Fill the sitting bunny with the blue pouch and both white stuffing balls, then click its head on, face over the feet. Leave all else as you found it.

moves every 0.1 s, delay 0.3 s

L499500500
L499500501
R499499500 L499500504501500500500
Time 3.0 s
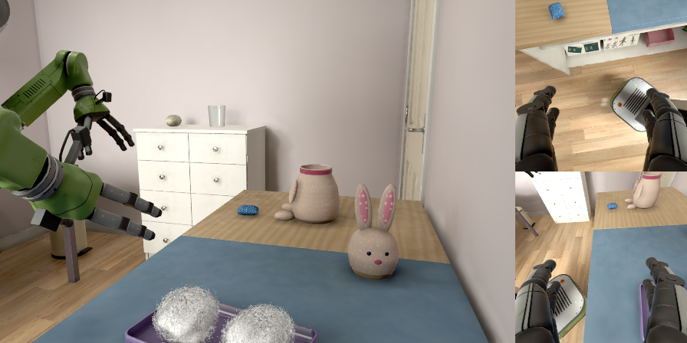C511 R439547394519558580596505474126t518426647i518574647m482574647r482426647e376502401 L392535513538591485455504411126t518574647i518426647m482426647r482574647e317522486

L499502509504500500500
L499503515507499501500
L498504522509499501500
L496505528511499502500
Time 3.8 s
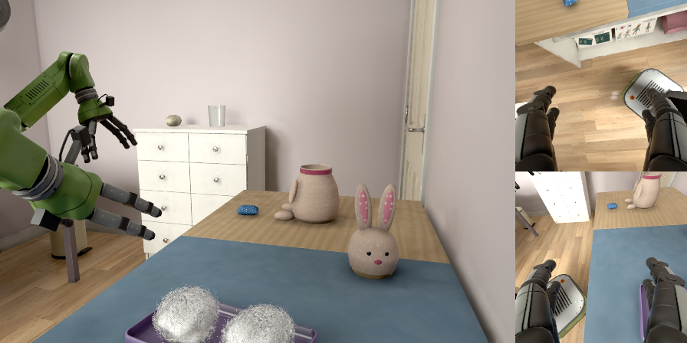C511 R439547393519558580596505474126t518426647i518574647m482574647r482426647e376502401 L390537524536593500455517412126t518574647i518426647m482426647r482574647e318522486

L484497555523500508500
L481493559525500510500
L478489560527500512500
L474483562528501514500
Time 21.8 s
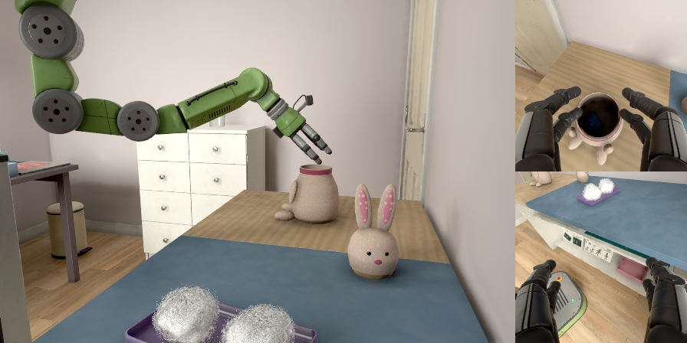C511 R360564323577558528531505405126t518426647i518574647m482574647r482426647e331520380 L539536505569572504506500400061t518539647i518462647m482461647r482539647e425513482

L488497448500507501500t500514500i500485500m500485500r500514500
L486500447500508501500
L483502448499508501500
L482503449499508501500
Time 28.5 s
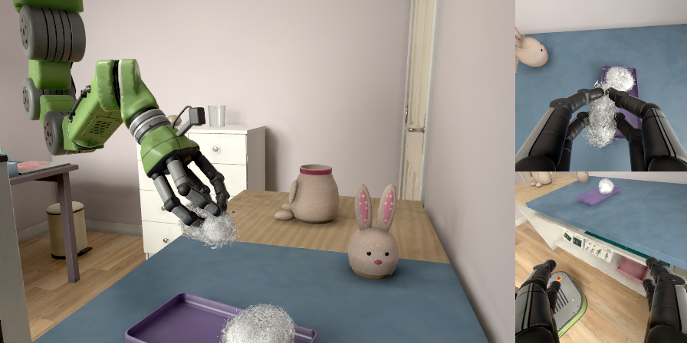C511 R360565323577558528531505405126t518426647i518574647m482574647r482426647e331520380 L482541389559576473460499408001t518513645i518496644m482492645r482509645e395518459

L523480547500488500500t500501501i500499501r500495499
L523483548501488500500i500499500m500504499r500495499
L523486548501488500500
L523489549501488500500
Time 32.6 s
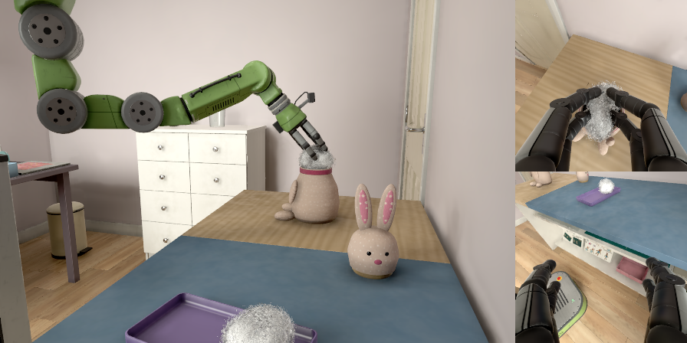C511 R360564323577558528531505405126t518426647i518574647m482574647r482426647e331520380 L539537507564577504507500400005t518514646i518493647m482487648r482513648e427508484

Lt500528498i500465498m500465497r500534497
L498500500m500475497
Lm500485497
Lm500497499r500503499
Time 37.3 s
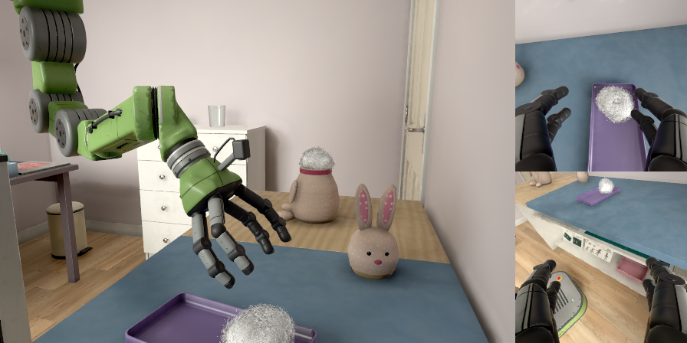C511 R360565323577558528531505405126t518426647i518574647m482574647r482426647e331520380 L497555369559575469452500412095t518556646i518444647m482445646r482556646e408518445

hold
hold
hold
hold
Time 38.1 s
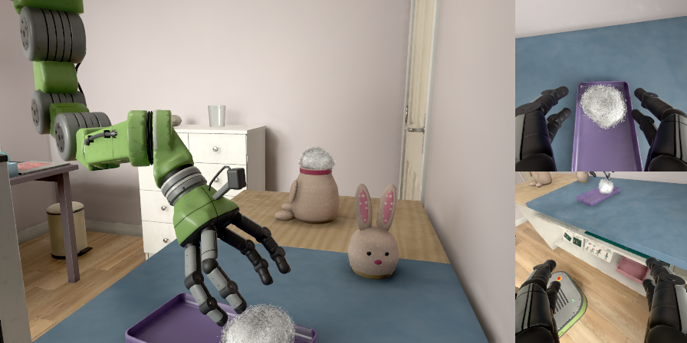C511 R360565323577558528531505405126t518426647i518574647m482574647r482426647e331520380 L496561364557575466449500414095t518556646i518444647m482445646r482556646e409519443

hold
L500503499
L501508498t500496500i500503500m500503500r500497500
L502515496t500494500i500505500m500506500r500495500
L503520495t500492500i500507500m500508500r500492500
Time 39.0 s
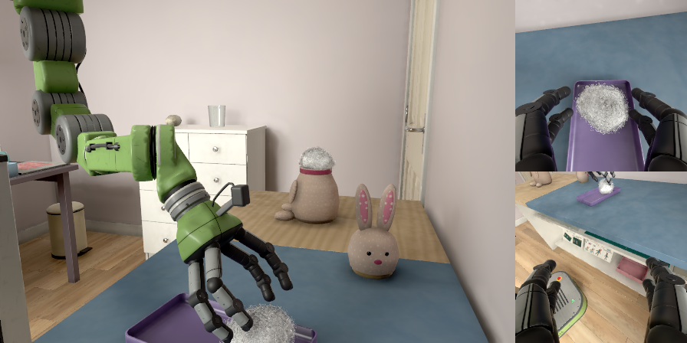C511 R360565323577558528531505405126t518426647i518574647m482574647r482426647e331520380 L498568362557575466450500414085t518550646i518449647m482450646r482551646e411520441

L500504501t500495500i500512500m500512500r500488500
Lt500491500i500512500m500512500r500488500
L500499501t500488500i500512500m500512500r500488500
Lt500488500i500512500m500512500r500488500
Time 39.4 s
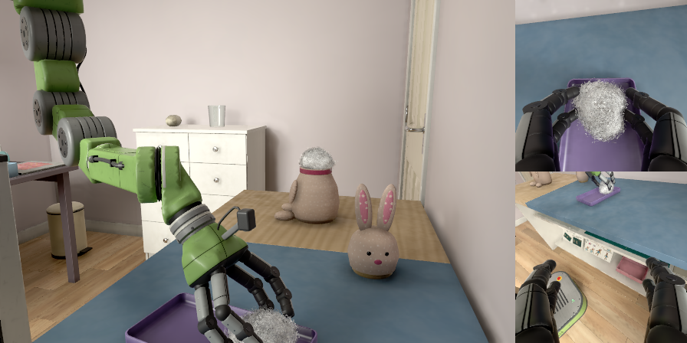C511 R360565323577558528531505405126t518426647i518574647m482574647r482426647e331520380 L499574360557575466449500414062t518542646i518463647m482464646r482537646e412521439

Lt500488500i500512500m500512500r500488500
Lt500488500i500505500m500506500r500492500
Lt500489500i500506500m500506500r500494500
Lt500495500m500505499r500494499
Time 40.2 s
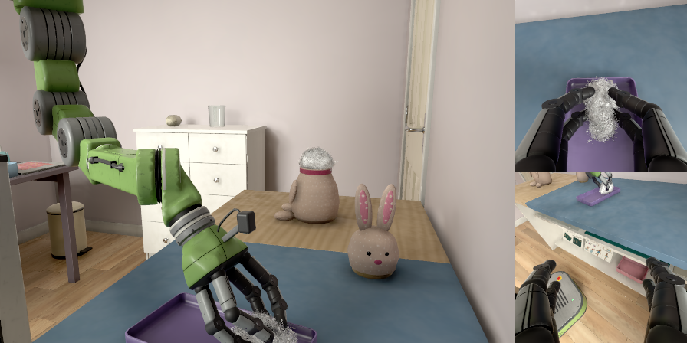C511 R360565323577558528531505405126t518426647i518574647m482574647r482426647e331520380 L499575360557575466449500414016t518516647i518484647m482482647r482518647e412521439

L500496501t500488495i500517492m500519491r500481491
L500490503t500491496i500513494m500515493r500485493
L501484506t500493497i500509496m500511495r500488495
L503476513500498500500t500496499i500506498m500508497r500492497
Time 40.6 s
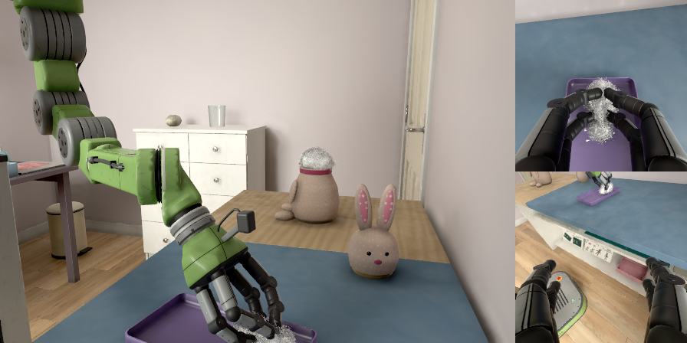C511 R360565323577558528531505405126t518426647i518574647m482574647r482426647e331520380 L499575360557575466449500414000t518510644i518494643m482492644r482509644e412521439

L505469521500496500500t500498500i500503500m500505499r500495499
L508468531500494500500t500499500i500501500m500503499r500497499
L510469540501493500500i500500501m500503499r500497499
L512472546501493500500t500501500i500498501m500503499r500497499
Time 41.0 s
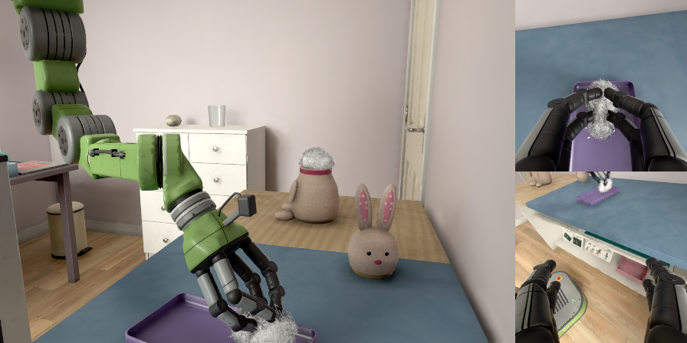C511 R360565323577558528531505405126t518426647i518574647m482574647r482426647e331520380 L500568363558574467450500413001t518510645i518494644m482491645r482509645e411520441

L513474548500493500500t500502501m500503499
L514477550500493501500t500504502i500492502m500498501r500502501
L514479551501493501500m500498500
L514481551501492500500m500499500r500501500
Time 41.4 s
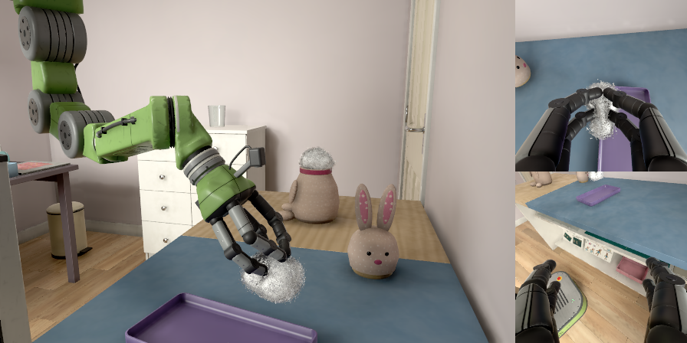C511 R360565323577558528531505405126t518426647i518574647m482574647r482426647e331520380 L504555378561574472458500409000t518510645i518494645m482488646r482512646e409518448

L513482551501492500500
L513482552500493501500m500502499
L514483552500493501500r500498499e503498511
L514484552501492500500r500497499e505501510
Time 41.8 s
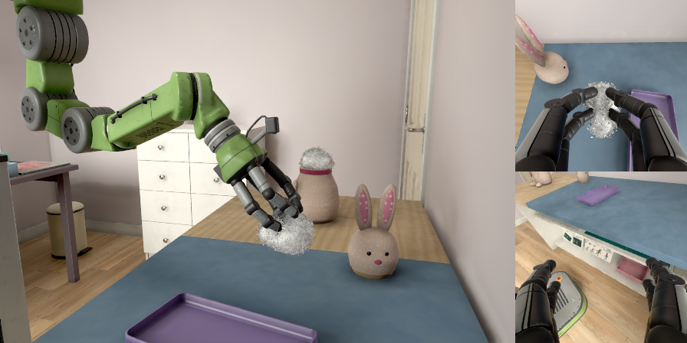C511 R360565323577558528531505405126t518426647i518574647m482574647r482426647e331520380 L510546400563575479468500405011t518513647i518487647m482484647r482516647e408516455

L514484552501492500500m500503499e506500509
L514484551501493500500r500496499e506496510
L513483551500493500500e507494510
L513484552500492501500m500504499e510496510
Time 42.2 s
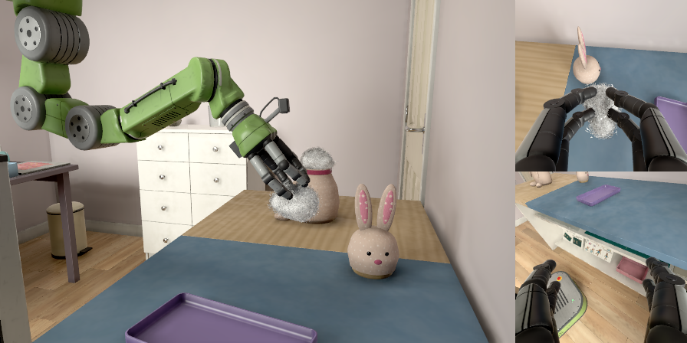C511 R360565323577558528531505405126t518426647i518574647m482574647r482426647e331520380 L516539422564575485478500402011t518514647i518486647m482484647r482516647e408516460

L513485552500492501500r500496499
L514485552501493500500
L514484551501493500500
L513483551500492500500m500504499
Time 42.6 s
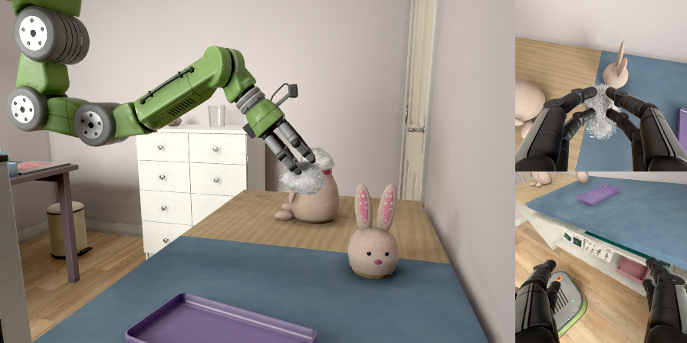C511 R360565323577558528531505405126t518426647i518574647m482574647r482426647e331520380 L522532444565576492489499401011t518514647i518486647m482485647r482515647e412514465

L512482550500493500500m500504498r500497498
L510484544501494500500
L509487537501494500500m500499500r500501500
L506491524
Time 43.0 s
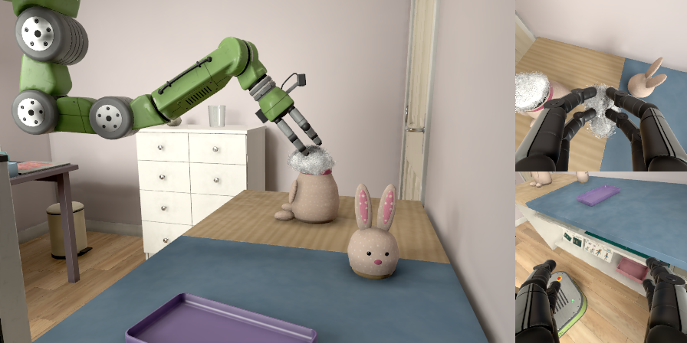C511 R360564323577558528531505405126t518426647i518574647m482574647r482426647e331520380 L528526467565576499499499400011t518514647i518486647m482486647r482514647e418510470

L503493514500498500500m500497501r500502501
Lr500502501
L499498502
hold
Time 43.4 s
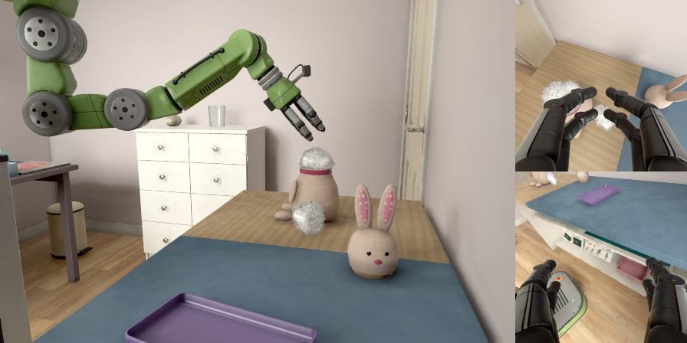C511 R360564323577558528531505405126t518426647i518574647m482574647r482426647e331520380 L532520483564577504506500400011t518514647i518486647m482488646r482512646e423506474

hold
hold
hold
L498499499
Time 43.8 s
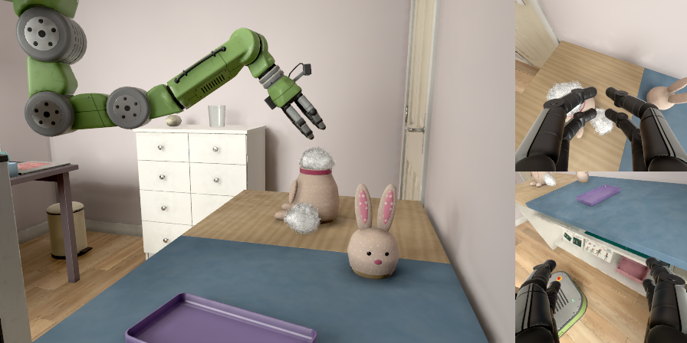C511 R360564323577558528531505405126t518426647i518574647m482574647r482426647e331520380 L533520484564577504507500400011t518514647i518486647m482486646r482514647e424505475

hold
hold
hold
L497504499500498500500
L493510497500495500500t500503500i500498500m500497501r500503500
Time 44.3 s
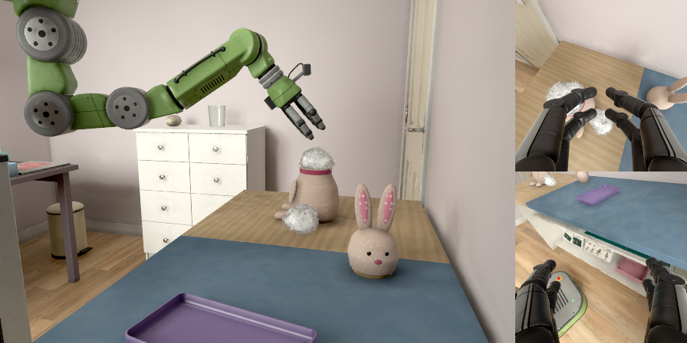C511 R360564323577558528531505405126t518426647i518574647m482574647r482426647e331520380 L532520484564577505507500400011t518514647i518486647m482486646r482514647e423506475

L489520494500491499500t500509500i500492500m500492501r500508500
L485530493500487499500t500513500i500487500m500487500r500513500
L483539491501484499500t500516500i500483500m500484500r500516500
L483544491501482499500t500517500i500482500m500482500r500518500
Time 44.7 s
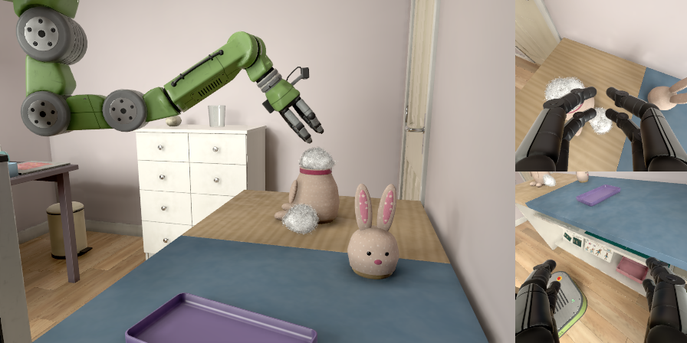C511 R360564323577558528531505405126t518426647i518574647m482574647r482426647e331520380 L531523483564576508513500401015t518516647i518485647m482484647r482516647e422507474

L487548494500481499500t500517500i500482500m500481500r500518500
L492549496500481499500t500517500i500482500m500481500r500519500
L496547498501482499500t500517500i500481500m500482500r500519500
L498541500501484499500
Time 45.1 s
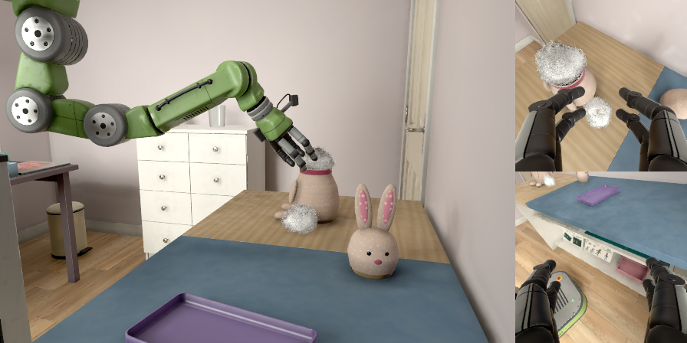C511 R360565323577558528531505405126t518426647i518574647m482574647r482426647e331520380 L524540480561576524536500407054t518536647i518466647m482466647r482534647e413515470

L500531501501488499500m500493499
L500519501500493499500
L499509501500497500500
L499502501500499500500
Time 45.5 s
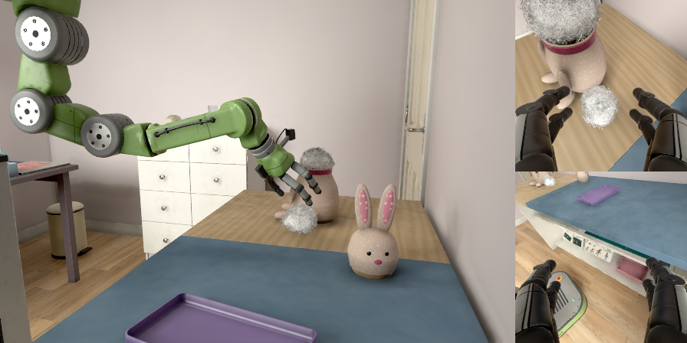C511 R360565323577558528531505405126t518426647i518574647m482574647r482426647e331520380 L523560480554575539559500419093t518555647i518445647m482446647r482555647e413521467

hold
L499499500
L499500500
L500502501
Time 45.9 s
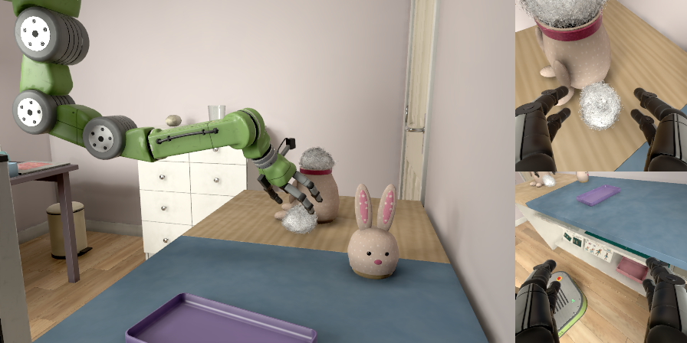C511 R360564323577558528531505405126t518426647i518574647m482574647r482426647e331520380 L523563480552574542562500422095t518555647i518444647m482444646r482556647e414522466

L500506502t500496500i500502500m500504501r500498500
L501512502t500494500i500504500m500506501r500496500
L503516503m500505500r500496500
L503519504i500504500m500504500r500496500
L503520504t500497500i500506500m500506500r500493500
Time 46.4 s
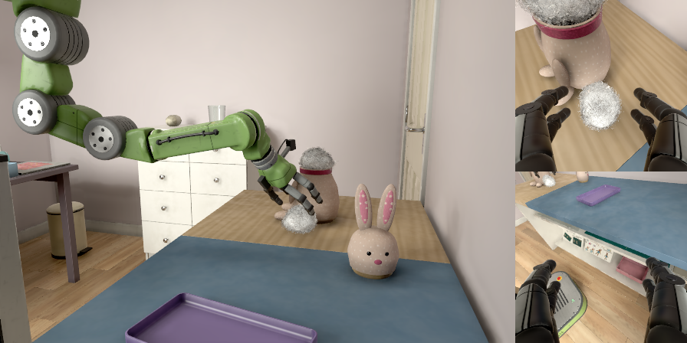C511 R360565323577558528531505405126t518426647i518574647m482574647r482426647e331520380 L523565480552574542562500422094t518555647i518444647m482445647r482556647e414522466

L503517503t500492500i500511500m500510500r500489500
L502513503t500492500i500511500m500511500r500488500
L500506502t500493500i500511500m500511500r500488500
L499502501t500495500i500512500m500512500r500488500
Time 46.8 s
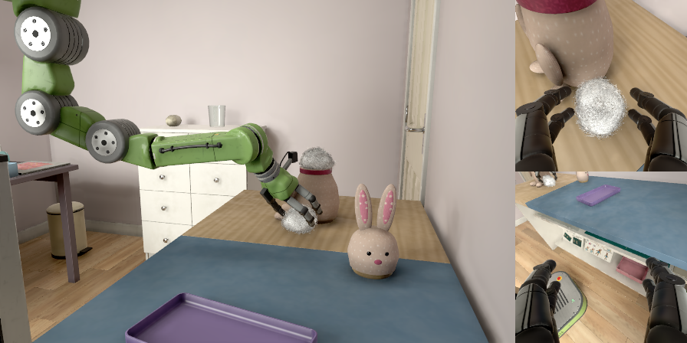C511 R360564323577558528531505405126t518426647i518574647m482574647r482426647e331520380 L525573481552574542562500422083t518549647i518450647m482451647r482550647e416524466

Lt500494500i500512500m500512500r500488500
Lt500490500i500512500m500512500r500488500
Lt500488500i500513500m500513500r500487500
Lt500487499i500513499m500513499r500487499
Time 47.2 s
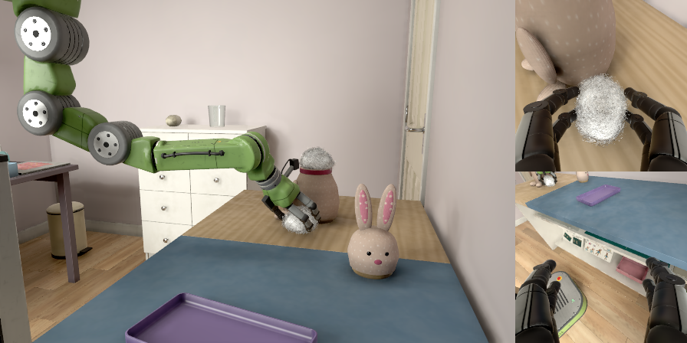C511 R360564323577558528531505405126t518426647i518574647m482574647r482426647e331520380 L525576482552574542562500422060t518540647i518463647m482464647r482536647e416525466

Lt500487499i500513499m500512499r500487499
Lt500487499i500506499m500506499r500494499
Lt500493500i500506500m500506500r500494500
Lt500495500
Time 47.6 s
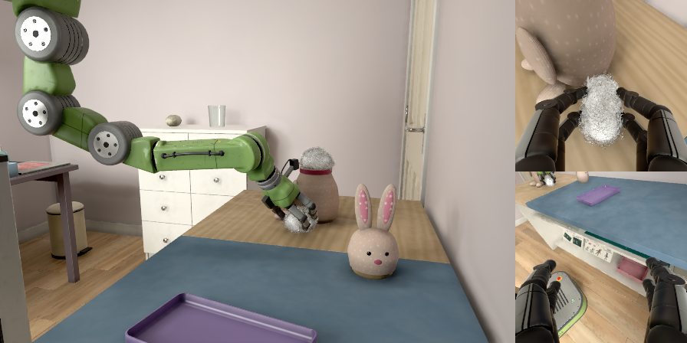C511 R360565323577558528531505405126t518426647i518574647m482574647r482426647e331520380 L525576482552574542562500422033t518527647i518477647m482478647r482523647e416525466

Lt500497499i500507498m500507498r500493498
L499497500t500484493i500524489m500524489r500476489
L498494499t500474487i500536479m500536479r500464479
L497489499t500479489i500529483m500530482r500469482
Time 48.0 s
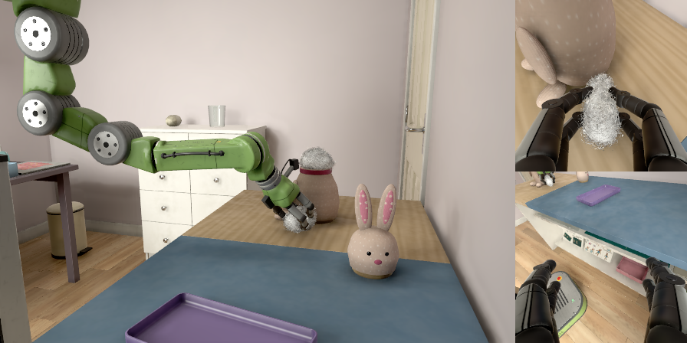C511 R360564323577558528531505405126t518426647i518574647m482574647r482426647e331520380 L525576482552574542562500422016t518516647i518484647m482484647r482517647e416525466

L496483499t500484492i500522488m500523487r500476487
L493475499500501501500t500488495i500517492m500518491r500481491
L488468499500503501500t500491497i500512495m500514494r500485494
L484461501499504500500t500493498i500510496m500511496r500488496
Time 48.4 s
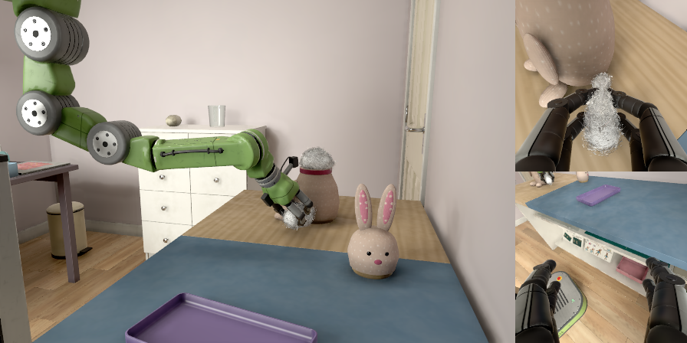C511 R360565323577558528531505405126t518426647i518574647m482574647r482426647e331520380 L525574482552574542562500422000t518509644i518494643m482493644r482509644e416525466

L481455502499505501500t500495498i500507497m500508497r500491497
L483450504500505501500t500497499i500505499m500506499r500493498
L489448505500506501500t500498499i500503499m500504499r500495498
L500448506500506501500t500498499i500503499m500502499r500496499
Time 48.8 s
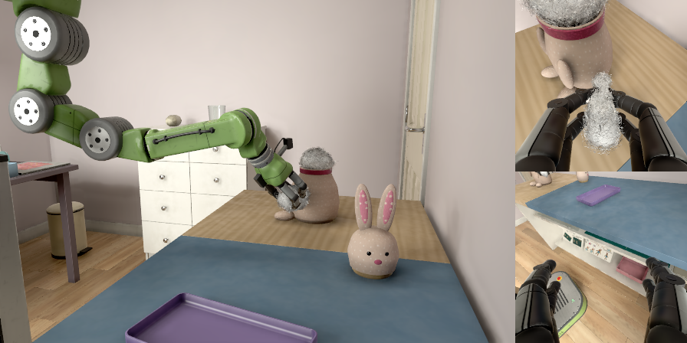C511 R360565323577558528531505405126t518426647i518574647m482574647r482426647e331520380 L520561481554575539559500419001t518509645i518493644m482492644r482509645e411522467

L510449508499506501500t500498499i500503499m500502499r500497499
L518453508499506502500i500502499m500502499r500498499
L523459508500506502500t500498500m500502500
L521469506500505501500t500499500m500502500r500498500
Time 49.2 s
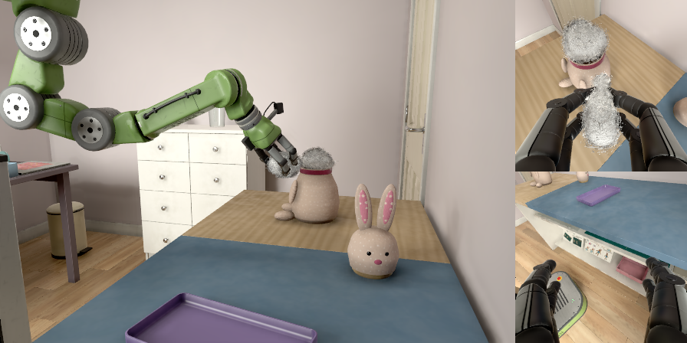C511 R360565323577558528531505405126t518426647i518574647m482574647r482426647e331520380 L516539483556575534552500414006t518512646i518490646m482490646r482510646e408516468

L516479505i500503500m500502500
L508488503500501499500m500502499
L502495501500501499500i500503499r500497499
hold
